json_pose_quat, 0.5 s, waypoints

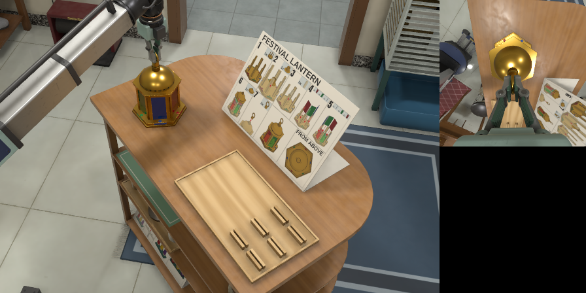R 757 -406 1051, 0 0 -100, 76 -65 0, 5. Camera -423 -776 2028, 66 9 -75, 16 -99 2
{"arm": {"position": [0.757, -0.406, 1.051], "rotation": [0.000, -0.908, -0.420, 0.001], "gripper": 0.005}}

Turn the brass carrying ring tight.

{"arm": {"rotation": [0.000, -0.989, 0.146, 0.001], "gripper": 0.000}}
